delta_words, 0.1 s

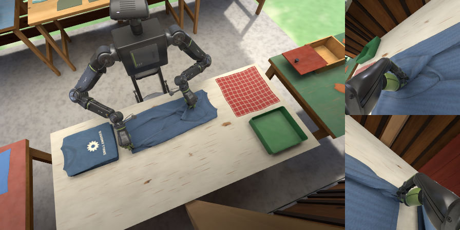R -316 1101 299, 11 95 -29, 33 -31 -89, 0, tips 14 41 124, 24 49 125, 6 51 126, -10 43 56, -22 42 51. L 80 1100 589, 3 100 -4, -67 5 74, 0, tips 13 -41 125, 24 -49 125, 6 -50 125, -10 -43 56, -22 -42 51. Base. Camera 1138, -4 90 43, 100 4 0

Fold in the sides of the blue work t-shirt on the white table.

R left 2 down 3 away 2 tipaway 1t507539478i495484491m498480487r500500500l501499501 L right 1 down 2 away 7 tipaway 1 cw 1 tipleft 1t507461477i493519490m498518488r500500500l500500500 B500500500
